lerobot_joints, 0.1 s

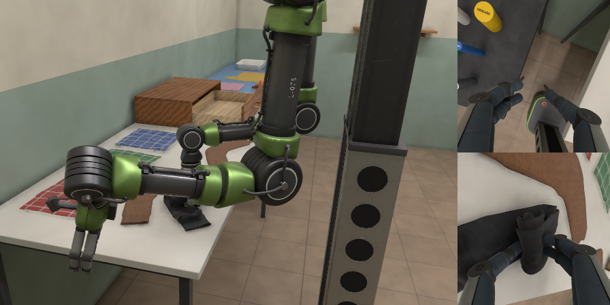R joints -29 -9 97 7 -88 85, 397 -115 40, 30 -45 -84, 47 -70 54, 29, tips 0 -25 146, 12 21 146, -12 22 146. L joints 36 -3 108 43 -106 77, 433 373 150, 20 6 -98, 26 -97 0, 34, tips 0 26 145, 12 -25 147, -12 -25 147. Torso joints 751. Base. Camera 21 938 642, 20 -91 -37, -97 -23 3
{"right_j1.pos": -29.0, "right_j2.pos": -8.6, "right_j3.pos": 96.5, "right_j4.pos": 7.2, "right_j5.pos": -88.4, "right_j6.pos": 84.6, "right_grip.pos": 23, "right_thumb_x.pos": 0.0, "right_thumb_y.pos": -24.7, "right_thumb_z.pos": 145.6, "right_index_x.pos": 11.5, "right_index_y.pos": 21.3, "right_index_z.pos": 146.3, "right_middle_x.pos": -11.5, "right_middle_y.pos": 21.8, "right_middle_z.pos": 146.5, "left_j1.pos": 35.8, "left_j2.pos": -3.5, "left_j3.pos": 108.5, "left_j4.pos": 43.1, "left_j5.pos": -105.5, "left_j6.pos": 76.6, "left_grip.pos": 27, "left_thumb_x.pos": 0.0, "left_thumb_y.pos": 26.0, "left_thumb_z.pos": 145.4, "left_index_x.pos": 11.5, "left_index_y.pos": -25.1, "left_index_z.pos": 146.7, "left_middle_x.pos": -11.5, "left_middle_y.pos": -24.7, "left_middle_z.pos": 146.6, "t1.pos": 751.4, "forward.pos": 0.0, "left.pos": 0.0, "turn_left.pos": 0.0}

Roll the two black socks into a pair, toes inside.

{"right_j1.pos": -22.0, "right_j2.pos": -7.8, "right_j3.pos": 96.9, "right_j4.pos": 18.0, "right_j5.pos": -92.8, "right_j6.pos": 78.1, "right_grip.pos": 25, "right_thumb_x.pos": 0.0, "right_thumb_y.pos": -25.1, "right_thumb_z.pos": 146.0, "right_index_x.pos": 11.5, "right_index_y.pos": 23.8, "right_index_z.pos": 146.6, "right_middle_x.pos": -11.5, "right_middle_y.pos": 24.0, "right_middle_z.pos": 146.4, "left_j1.pos": 35.8, "left_j2.pos": -3.5, "left_j3.pos": 108.5, "left_j4.pos": 43.0, "left_j5.pos": -105.5, "left_j6.pos": 76.6, "left_grip.pos": 27, "left_thumb_x.pos": 0.0, "left_thumb_y.pos": 25.9, "left_thumb_z.pos": 145.5, "left_index_x.pos": 11.5, "left_index_y.pos": -24.9, "left_index_z.pos": 146.8, "left_middle_x.pos": -11.5, "left_middle_y.pos": -24.9, "left_middle_z.pos": 146.7, "t1.pos": 751.4, "forward.pos": 0.0, "left.pos": -0.1, "turn_left.pos": 0.0}
